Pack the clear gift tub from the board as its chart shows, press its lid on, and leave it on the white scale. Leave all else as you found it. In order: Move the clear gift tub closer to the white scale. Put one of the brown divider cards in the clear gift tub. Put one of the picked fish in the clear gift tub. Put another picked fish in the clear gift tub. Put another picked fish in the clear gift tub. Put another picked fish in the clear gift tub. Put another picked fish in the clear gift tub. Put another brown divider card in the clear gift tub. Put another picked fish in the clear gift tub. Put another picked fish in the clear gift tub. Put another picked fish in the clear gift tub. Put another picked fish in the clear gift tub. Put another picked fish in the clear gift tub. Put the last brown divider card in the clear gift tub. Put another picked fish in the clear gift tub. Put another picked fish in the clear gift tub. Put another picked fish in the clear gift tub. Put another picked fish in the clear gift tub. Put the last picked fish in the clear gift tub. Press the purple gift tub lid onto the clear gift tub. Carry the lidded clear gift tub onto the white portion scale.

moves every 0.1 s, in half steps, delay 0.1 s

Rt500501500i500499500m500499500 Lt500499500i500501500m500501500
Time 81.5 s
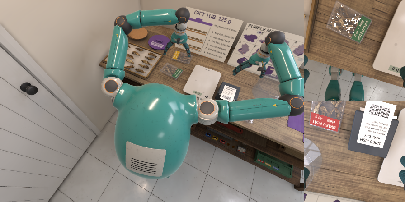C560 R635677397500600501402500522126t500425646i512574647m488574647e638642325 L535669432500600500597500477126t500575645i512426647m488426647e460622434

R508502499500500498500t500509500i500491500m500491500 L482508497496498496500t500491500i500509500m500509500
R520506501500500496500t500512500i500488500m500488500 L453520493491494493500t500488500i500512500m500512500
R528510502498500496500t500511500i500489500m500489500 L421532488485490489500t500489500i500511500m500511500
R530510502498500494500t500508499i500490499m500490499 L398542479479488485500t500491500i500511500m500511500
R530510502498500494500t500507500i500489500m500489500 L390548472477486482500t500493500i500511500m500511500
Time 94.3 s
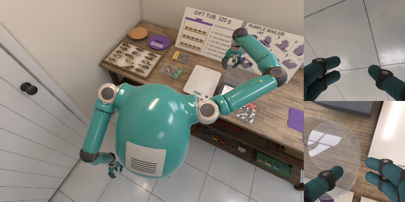C560 R623693427516599497404516522030t500475645i512523647m488523646e632638356 L425835281505595468577517562039t500529646i512472646m488472646e414705292

R484446439501500508500
R488460451500500506500
R492474467500500504500
R495486484
hold
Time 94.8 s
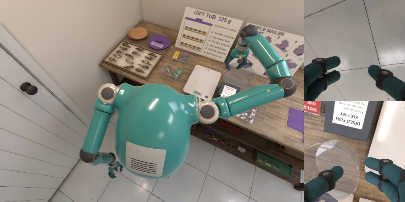C560 R620681414511599498403511522030t500475645i512523647m488523646e635638344 L425835281505595468577516562039t500529646i512472646m488472646e414705292

R500500500
hold
hold
B502503501
B505508504
B508513507
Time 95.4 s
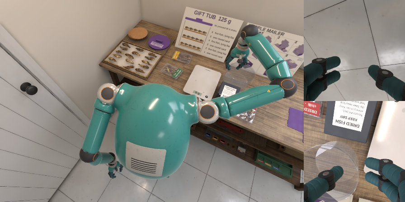C560 R619680414510599498403510522030t500475645i512523647m488523646e635638344 L424835281505595469577517562039t500529646i512472646m488472646e414705292

B511519510
B513524512
B516528515
B518531516
B519534518
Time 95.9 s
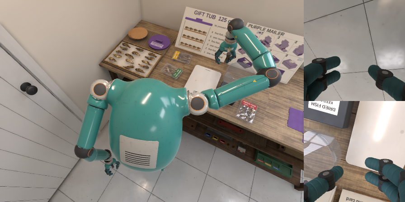C560 R605680428510599499402510517030t500475645i512523647m488523646e625638358 L416835287507595469574516565039t500529646i512472646m488472646e406705297

B520536518
B521536519
B521536519
L500500500 B520536519
B519534518
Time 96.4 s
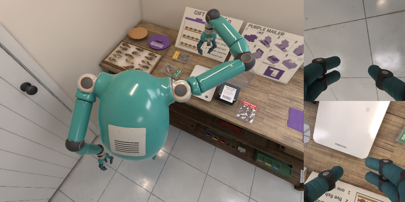C560 R583680449510599499401510511030t500475645i512523647m488523646e606638382 L404835296509595469570516570039t500529646i512472646m488472646e392705305

B518531516
B516528514
B514524513
B511520510
B508515507
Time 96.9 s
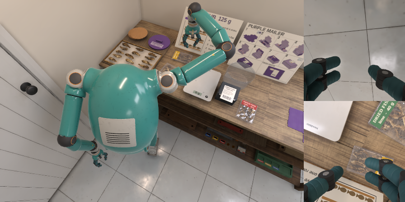C560 R562680466511599500401511505030t500475645i512523647m488523646e589638400 L391835303510595470565516574039t500529646i512472646m488472646e379705312

B505509505
hold
hold
hold
hold
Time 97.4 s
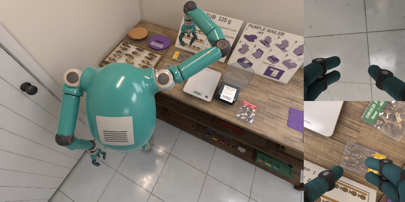C560 R556680470510599500401510504030t500475645i512523647m488523646e584638405 L388835304511595470564517575039t500529646i512472646m488472646e376705313

hold
hold
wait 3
R502500500500498500500
R504500500
R504498502502496500500
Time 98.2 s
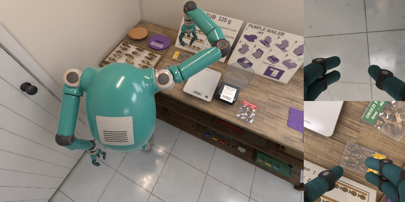C560 R556680470510599500401510503030t500475645i512523647m488523646e584638405 L388835304511595470564516575039t500529646i512472646m488472646e376705313

R506498502502494502500
R508498501502492502500
R510500501504492502500
R510500503504490500500
R512500503504488502500
